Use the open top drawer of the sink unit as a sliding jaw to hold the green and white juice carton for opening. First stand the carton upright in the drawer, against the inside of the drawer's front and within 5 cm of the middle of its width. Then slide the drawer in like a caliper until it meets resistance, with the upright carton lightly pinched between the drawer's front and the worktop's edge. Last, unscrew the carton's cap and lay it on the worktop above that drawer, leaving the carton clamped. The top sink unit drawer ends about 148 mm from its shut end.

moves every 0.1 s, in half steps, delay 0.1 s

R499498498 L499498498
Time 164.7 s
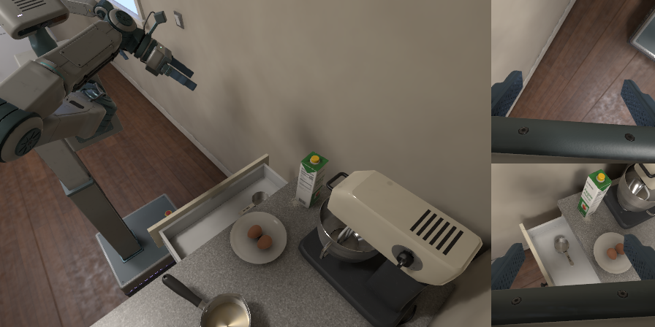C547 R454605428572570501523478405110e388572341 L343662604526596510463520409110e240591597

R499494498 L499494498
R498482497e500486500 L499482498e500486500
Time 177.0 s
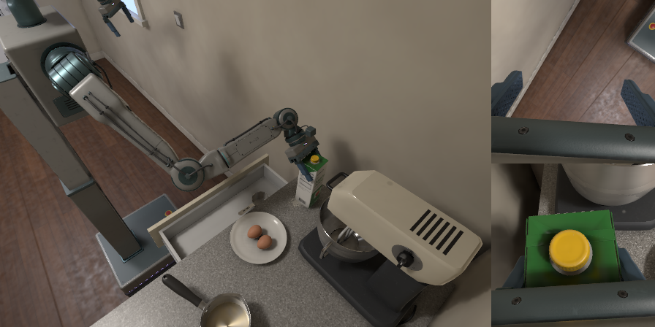C547 R549682403550571449428500430066e443662389 L344633604526596510462519409110e240563597

R413456531500496500500
R386472541500494500500
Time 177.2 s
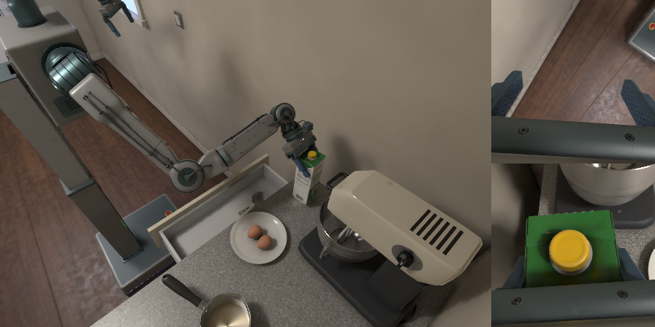C547 R544679405550571450429500429066e442661385 L344633604526596510462519409110e240563597

R372486545
R366494546500494500500
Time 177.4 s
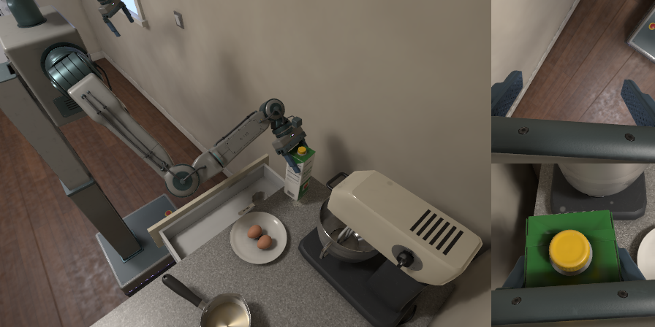C547 R536678408550571451430500428066e440662383 L344633604526596510463519409110e240563597

R366498546502494499500
R366500546502494499497
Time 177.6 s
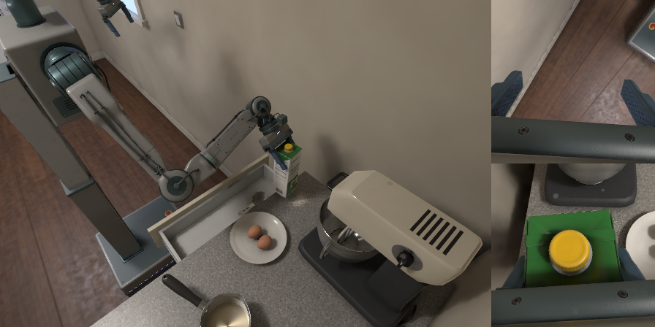C547 R523678412551571452432500427065e434663377 L343632604526596510463519409110e240562597

R367510543502494499500
R367524541500492500500
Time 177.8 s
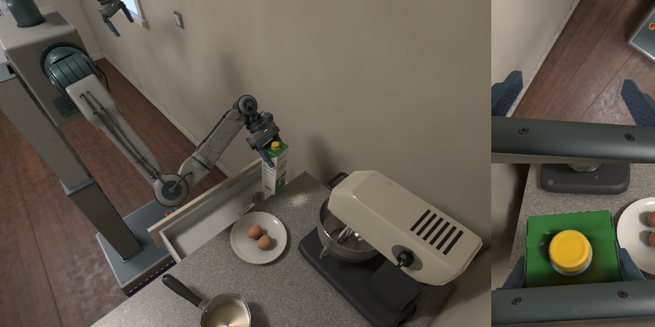C547 R513678416552571453433500426065e430665374 L344633604526596510463519409110e240562597

R376546533500492500500
R386566525501490502500
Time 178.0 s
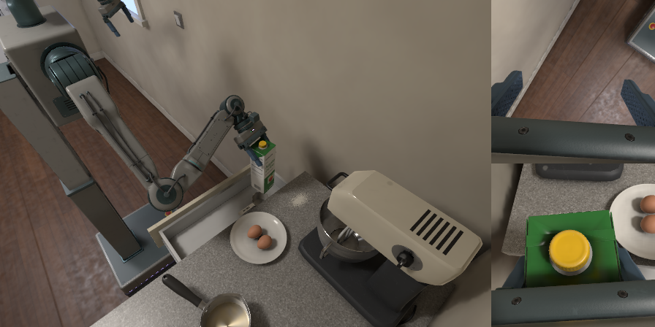C547 R503682419554571454435500424065e424669373 L344633604526596510463519409110e240562597

R393584518503490501497
R398592514503490501500
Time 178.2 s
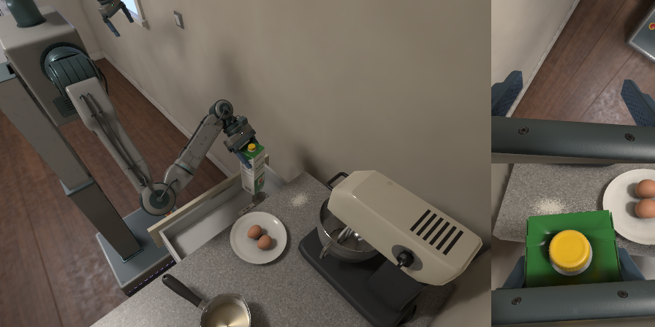C547 R494688421555571456437500422065e416673372 L343633604526596510463519409110e240562597

R409596510503490501500
R419598506501492502500
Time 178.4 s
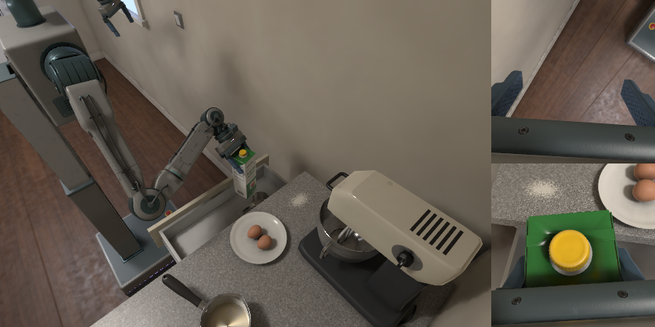C547 R488695422556571458439501421065e411675372 L343633604526596510463519409110e240562597

R432596500501494502500
R443596496
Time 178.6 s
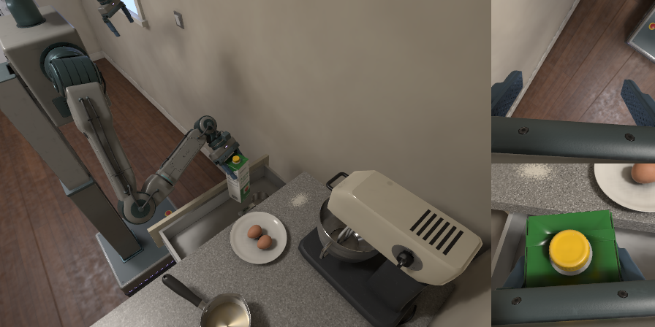C547 R481705422557572460441501419065e397681372 L343633604526596510463519409110e240562597

R457582492501496502500
R469566491
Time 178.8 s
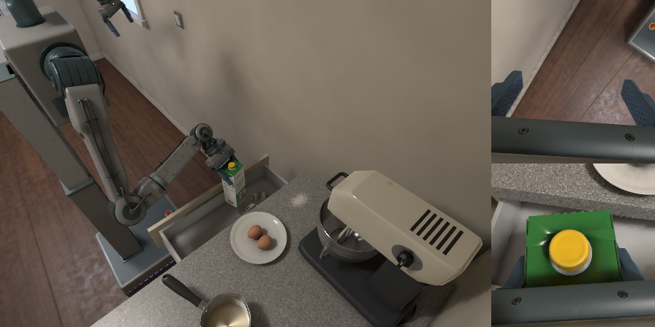C547 R477713422557572460442501419065e390684373 L343633604526596510463519409110e240562597

R480538494
hold
